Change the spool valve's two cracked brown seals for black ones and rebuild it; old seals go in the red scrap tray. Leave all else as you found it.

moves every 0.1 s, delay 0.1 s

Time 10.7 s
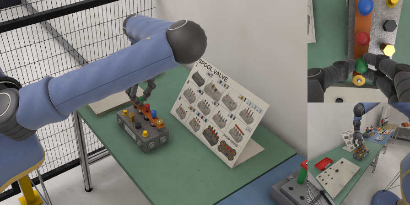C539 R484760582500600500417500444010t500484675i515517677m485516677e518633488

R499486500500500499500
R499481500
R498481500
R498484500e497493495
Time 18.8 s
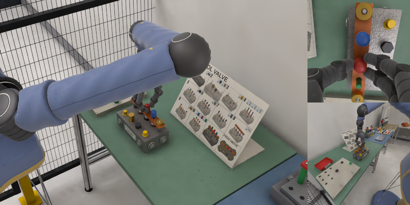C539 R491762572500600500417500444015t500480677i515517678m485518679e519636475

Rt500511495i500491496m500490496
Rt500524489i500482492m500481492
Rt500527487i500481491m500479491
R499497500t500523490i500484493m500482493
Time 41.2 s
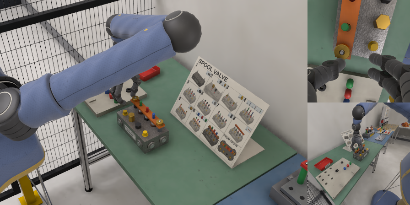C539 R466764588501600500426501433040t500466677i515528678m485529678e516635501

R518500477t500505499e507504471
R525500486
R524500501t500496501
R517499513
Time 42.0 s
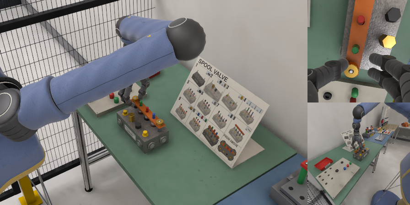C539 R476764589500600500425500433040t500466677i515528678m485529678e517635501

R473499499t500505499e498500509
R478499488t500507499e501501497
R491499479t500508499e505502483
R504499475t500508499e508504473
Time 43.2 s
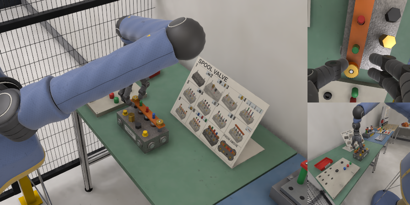C539 R476764589500600500425500433040t500466678i515528678m485529678e516635501

R473499499t500505499e499500508
R478499488t500507498e501501498
R491499479t500508498e505502483
R504499475t500507498e507504473
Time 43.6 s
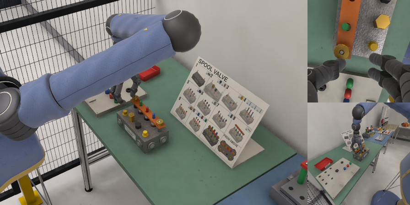C539 R466764588501600500426501433039t500467677i515528678m485529678e516634501

R517499477t500504499e507505471
R524499486e506505474
R523500500t500497501e504504487
R517499512t500495501e502503500
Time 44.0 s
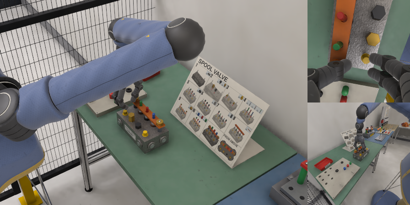C539 R474764581500600500426500433031t500475675i515528678m485529678e518636492

R504498521t500495501e500502513
R493498523t500494502e497501522
R490499517t500495502e498501515
Re500502505
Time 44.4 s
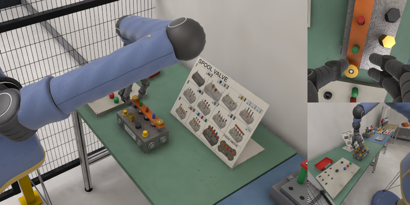C539 R476763589500600500425500433039t500467677i515528678m485529678e517635499

R496499500t500502500
Rt500503499
Rt500505499
R496499500t500506499
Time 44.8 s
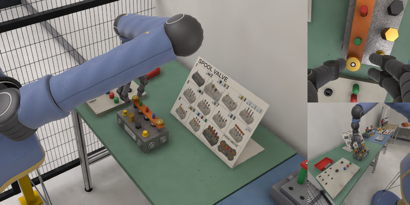C539 R476763589500600500426500433040t500465678i515528678m485529678e517635499

R487499504
R477499505t500507498
R473499498t500508498
R477499488t500509497
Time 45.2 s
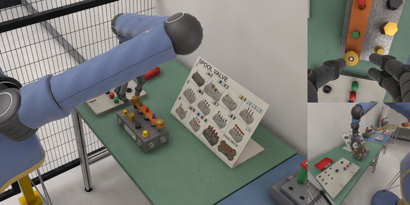C539 R470763591501600500426500433040t500466678i515528678m485529678e516635504

R491499479t500509498e504501484
R505499474e506502473
R516499480t500499501e507504471
R521499489t500495501e506505476
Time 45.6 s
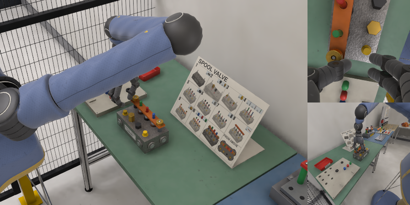C539 R468763583501600500426501433030t500476675i515528678m485529678e517635495

R521499501t500495501e504504487
R517499512t500493502e501502501
R505498520t500494502
R492498524t500493502
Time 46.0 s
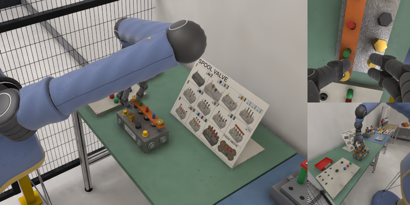C539 R477763584500600500426500433032t500473676i515528678m485529678e518635495

R479499521t500495501
R472500513
R473499500t500504499
R478498488t500506499e500499497
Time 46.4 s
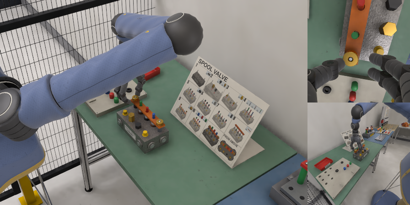C539 R470763591501600500426500433043t500463678i515528678m485529678e516635503

R491498479t500507499e504500483
R504499475t500508498e506503475
R518500477t500506499e507505471
R525500485e506505474
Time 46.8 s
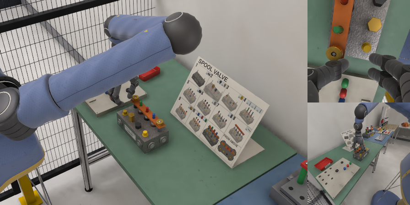C539 R468763583500600500427500432032t500474675i515528678m485529678e517635495

R523499500t500497501e504504488
R517499513t500496501e501503503
R505499523t500497500e499502515
R496499526t500497500e497501522
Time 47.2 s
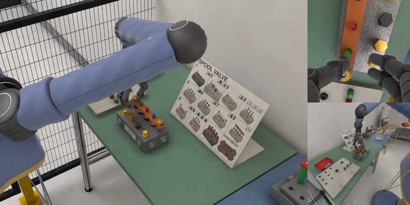C539 R478763584500600500426500433033t500472676i515528678m485529678e518636495

R496499520t500499500e499502516
R502500511e501503507
hold
R501499500
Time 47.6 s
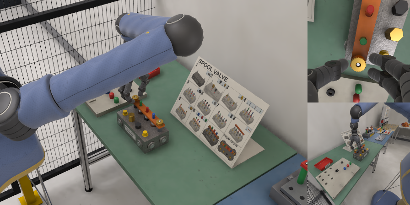C539 R478764592500600499426500433036t500469676i515528678m485529678e517636500

hold
hold
R498499501t500504500i500496500m500496500
hold
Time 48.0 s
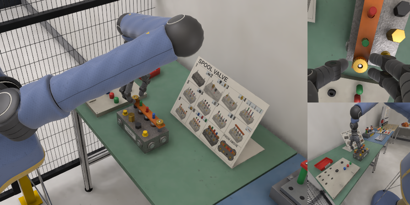C539 R478764592500600500426500433036t500470676i515528678m485528678e517636500

Rt500504500i500496500m500496500
Rt500504500i500496500m500496500
Rt500504500i500496500m500496500
Rt500504500i500496500m500496500
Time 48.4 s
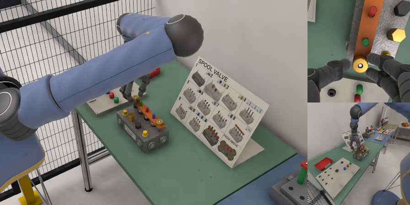C539 R478764592500600500426500433026t500475676i515523678m485524678e517636500

Rt500504500i500496500m500496500
Rt500504500i500496500m500496500
Rt500501500i500499500m500499500
Rt500507497i500495498m500495498
Rt500514494i500490496m500489496
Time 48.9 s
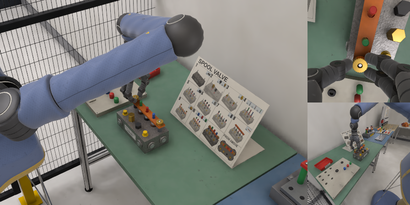C539 R478764592500600500426500433020t500478677i515520678m485521678e517636500

Rt500519492i500486494m500485494
R498498500500498500500
R498498501500486500500i500486495
R498498501500475500500m500485495
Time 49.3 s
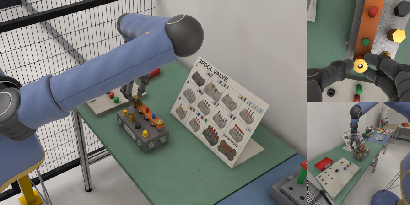C539 R478764592500600500432500427017t500480676i515519677m485520678e517636500

R498499500500480500500
hold
hold
hold
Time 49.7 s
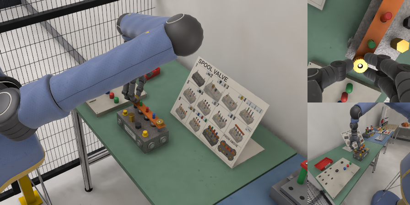C539 R478764592500600500446500416017t500480676i515519677m485520678e517635500

R498495501
R498490501e498494497
R499485500e497491495
R498481500e497491493
R499482500
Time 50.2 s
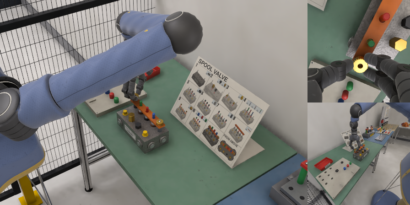C539 R478760592500600500446500416017t500480676i515519677m485520678e515632499

R499487500
R499493500
hold
hold
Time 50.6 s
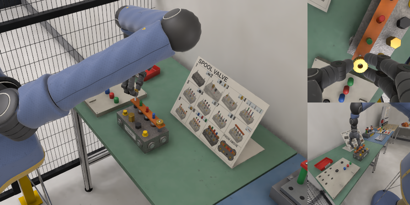C539 R478755592500600500446500416017t500480676i515519677m485520678e514630498

R494500505500501500500
R488502512500502500500
R480506522500504500500
R473509529500505500500e493505539
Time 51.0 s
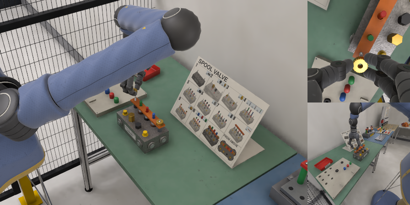C539 R475756595500600500444500417017t500480676i515519677m485520678e514631505

R468511535500506499500e490506547
R465512539500507499500e489509549
R463513539500507500500e488513549
R464512538501507500500e487513546
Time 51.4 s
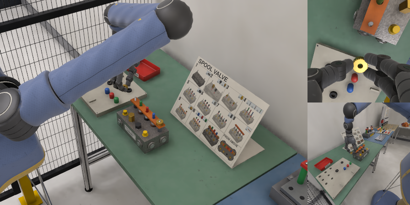C539 R462762611501600499436500423017t500480676i515519677m485520678e508634527

R464512538501507500500e485513546
R464513539501507500500e482513546
R464513540501508500500
R465512540501508500500
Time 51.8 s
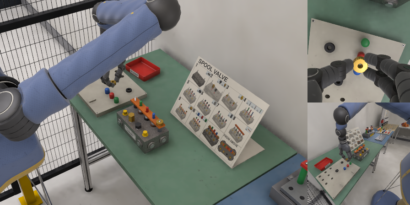C539 R446768628500600499428500431017t500480676i515519677m485520678e499639548

R465512539501507500500
R465512538501507500500e476516541
R467511535501506500500e475514537
R470510532501506500500e477514532
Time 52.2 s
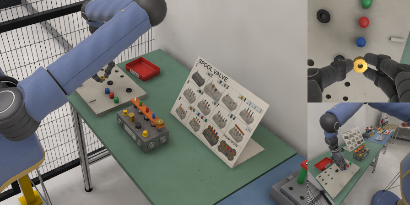C539 R432774645500600499421500439017t500480676i515519677m485520678e488645566

R478507523501504500500
R486504514501503500500
R493501507
hold
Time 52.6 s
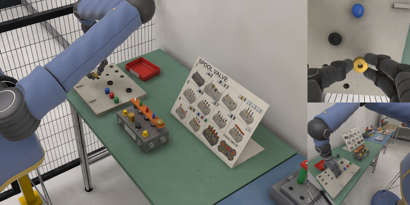C539 R424777654500600500417500444017t500480676i515519677m485520678e482649573

hold
hold
hold
hold
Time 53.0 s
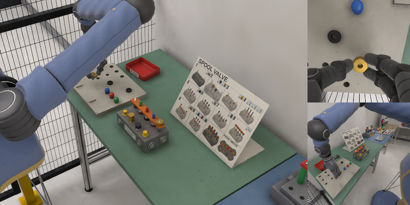C539 R424777654500600500417500444017t500480676i515519677m485520678e482649573

hold
R499499499
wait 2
R499499500
hold
R499502500
R499508500
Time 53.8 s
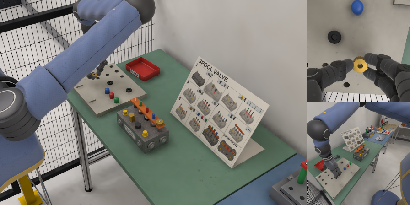C539 R424777654500600500417500444017t500480676i515519677m485520678e483649573

R498515500
R498519500
R499518500
R499513500500500500500
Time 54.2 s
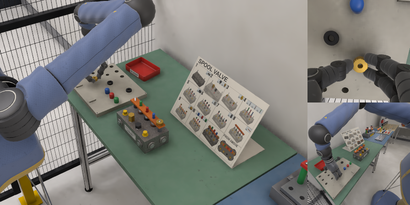C539 R424784654500600500417500444017t500480676i515519677m485520678e483655575

R498507499t500509497i500493498m500492497
Rt500501500i500499500m500499500
Rt500499500i500501500m500502500
R499500500t500497500i500503500m500503500
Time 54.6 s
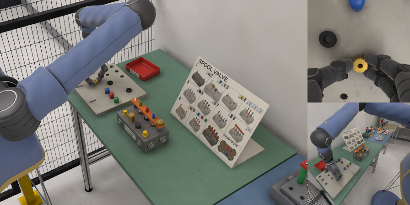C539 R424787654500600500417500444019t500478676i515520678m485521678e483656575

hold
hold
hold
Rt500499500i500501500
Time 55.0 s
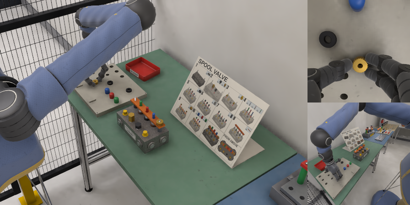C539 R424787654500600500417500444023t500476676i515522677m485522677e483656575

hold
Ri500501500
Rm500502501
R499496500t500497500i500504500m500504501
R499489500t500496500m500505501
R500479498t500497500e500486495
R504470493500501500500m500501500e503479489
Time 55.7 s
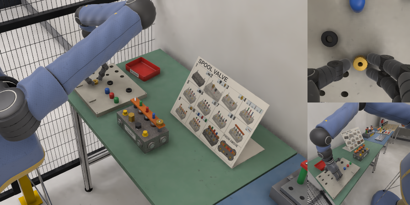C539 R424783654500600500417500444030t500473676i515525677m485526678e483653574

R512469483500502500500t500498501i500502501m500502500
R522478470500504500500i500502501
R530484462500505500500
R533486459499506500500t500499500e530491458
